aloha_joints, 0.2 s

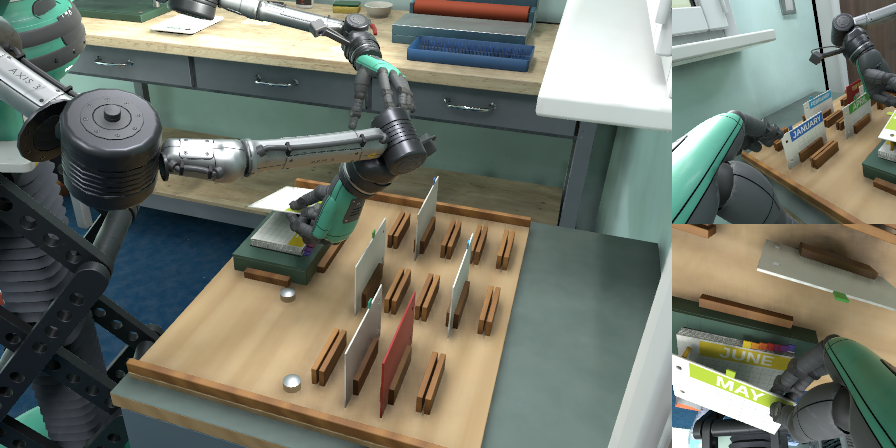R joints 63 34 -65 62 98 -107 76, 435 -153 110, -72 64 -25, 5 -31 -95, 0, tips 15 42 124, 23 53 125, 6 53 124, -10 43 56, -22 42 51. L joints 62 39 -67 57 141 -60 -64, 573 129 137, -14 -61 -78, -55 71 -45, 96, tips 15 12 123, 21 -106 124, 4 -106 125, -13 -107 122, -28 -104 102. Torso joints 324. Base. Camera 446 -974 580, 5 86 -52, 100 -6 0
[1.079, 0.677, -1.174, 0.987, 2.467, -1.041, -1.111, 1.00, 0.015, 0.012, 0.123, 0.021, -0.106, 0.124, 0.004, -0.106, 0.125, -0.013, -0.107, 0.122, -0.028, -0.104, 0.102, 1.091, 0.596, -1.138, 1.086, 1.710, -1.863, 1.321, 0.00, 0.015, 0.042, 0.124, 0.023, 0.053, 0.125, 0.006, 0.053, 0.124, -0.010, 0.043, 0.056, -0.022, 0.042, 0.051, 0.324, 0.000, 0.000, 0.000]

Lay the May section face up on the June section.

[1.079, 0.677, -1.174, 0.988, 2.467, -1.041, -1.111, 1.00, 0.015, 0.012, 0.123, 0.021, -0.106, 0.124, 0.004, -0.106, 0.125, -0.013, -0.107, 0.122, -0.028, -0.104, 0.102, 1.083, 0.595, -1.137, 1.080, 1.707, -1.852, 1.309, 0.00, 0.018, 0.062, 0.114, 0.021, 0.043, 0.121, 0.005, 0.044, 0.120, -0.010, 0.042, 0.056, -0.021, 0.041, 0.051, 0.324, 0.000, 0.000, 0.000]
